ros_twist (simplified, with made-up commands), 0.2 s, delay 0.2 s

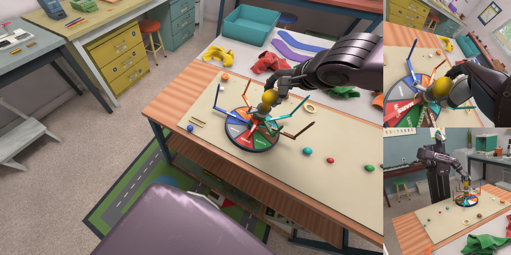R 500 31 195, -1 -1 -100, 80 59 -1, 45, tips 13 11 104, 20 68 105, 5 68 105, -9 34 52, -17 33 47. Base. Camera 107 41 514, 43 32 -85, 59 -80 0

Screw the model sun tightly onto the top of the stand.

twist: {linear: {x: 0.000, y: 0.000, z: 0.000}, angular: {x: 0.00, y: 0.01, z: -2.03}}
gripper: {position: 0.030}
thumb: {thumb_x: 0.000, thumb_y: 0.000, thumb_z: 0.000}
index: {index_x: 0.000, index_y: 0.000, index_z: 0.000}
middle: {middle_x: 0.000, middle_y: 0.000, middle_z: 0.000}
ring: {ring_x: 0.000, ring_y: 0.002, ring_z: -0.005}
little: {little_x: 0.000, little_y: 0.000, little_z: 0.000}
cmd_vel: {linear: {x: 0.000, y: 0.000}, angular: {z: 0.00}}
